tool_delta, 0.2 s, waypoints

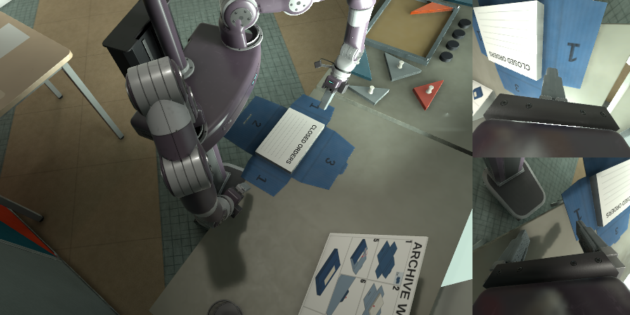R -103 976 390, 22 83 52, 66 -52 54, 94. L 234 979 759, -37 85 -38, 57 53 62, 0. Base. Camera 1029, -9 87 49, 99 11 0

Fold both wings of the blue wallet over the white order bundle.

R506505502501500500500 L505505498501499500500 B477535535
